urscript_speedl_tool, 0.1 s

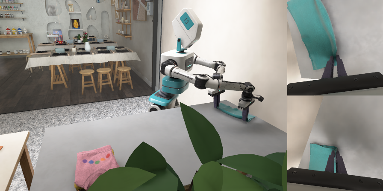R 734 676 1196, 19 97 14, -78 23 -58, 6. L 606 678 1405, 17 98 7, -91 19 -37, 12. Base. Camera 1478, 0 38 92, 100 0 0

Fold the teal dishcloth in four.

speedl(in_tool([-0.015, 0.041, -0.033, 0.07, 0.01, 0.07]), a=5) # right
rq_move(244) # right
speedl(in_tool([-0.006, 0.023, -0.027, 0.12, -0.01, 0.01]), a=5) # left
rq_move(242) # left
set_base([0.000, 0.000, 0.00])
